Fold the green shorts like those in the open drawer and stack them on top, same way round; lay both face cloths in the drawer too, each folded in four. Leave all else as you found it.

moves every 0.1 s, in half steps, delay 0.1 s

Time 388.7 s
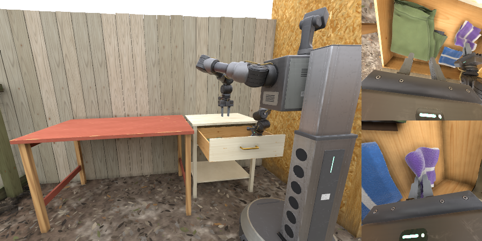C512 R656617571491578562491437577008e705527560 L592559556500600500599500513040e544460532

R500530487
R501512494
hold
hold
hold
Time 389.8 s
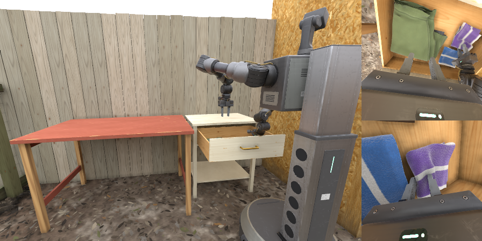C512 R657624566492584553490446584030e706529560 L592559556500600500599500513040e544460532

R503450473486500498500
R504426475479500498506e496440525
R502408486473500497500e489394538
R500402500471500494500e491364544
R499398508467500492500e506366538
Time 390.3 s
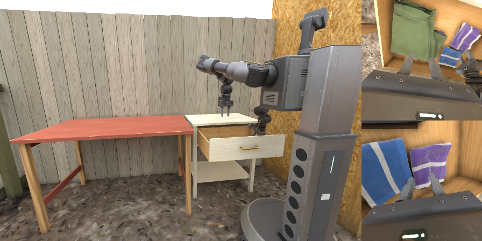C512 R658610560493590542489457590040e705518564 L592559556500600500599500513040e544460532

R499396508465500493500e513368528
R500392513464500495500e529376523
R500388517464500495500
R500382520464500495500
R500390517465500496500e524400499
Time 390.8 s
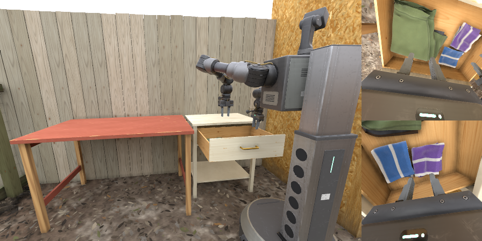C512 R658584563498599516488484598040e709488571 L592559556500600500599500513040e544459532

R498428511476500498500
hold
R499496498
hold
hold
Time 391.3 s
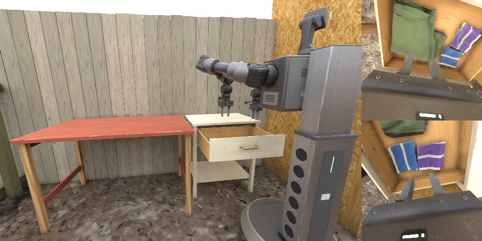C512 R658569565500600499487501599040e713474571 L592559556500600500599500513040e544460532

hold
hold
hold
hold
hold
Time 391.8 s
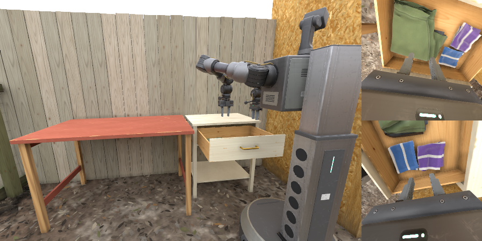C512 R658569565500600499487501599040e713474571 L592559556500600500599500513040e544460532

hold
R500500500
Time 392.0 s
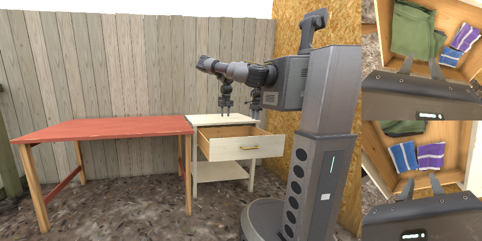C512 R658569566500600499487501599040e713474571 L592559556500600500599500513040e544460532

done
